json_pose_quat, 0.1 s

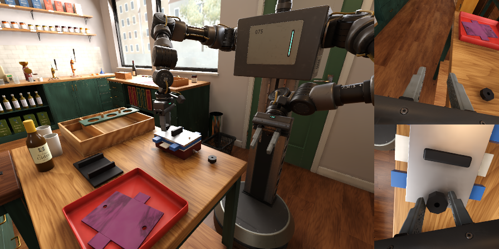R 562 -258 89, 0 0 -100, 91 42 0, 41. L 512 137 110, 84 3 -54, 3 -100 0, 38. Camera 1011 280 382, -68 -62 -38, -67 74 -2
{"right": {"position": [0.562, -0.258, 0.089], "rotation": [0.002, 0.538, 0.843, 0.000], "gripper": 0.041}, "left": {"position": [0.512, 0.137, 0.110], "rotation": [0.010, -0.877, -0.013, -0.480], "gripper": 0.038}}

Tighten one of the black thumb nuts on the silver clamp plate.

{"right": {"position": [0.562, -0.258, 0.090], "rotation": [0.002, 0.434, 0.901, 0.000]}, "left": {"rotation": [0.009, -0.877, -0.014, -0.480]}}
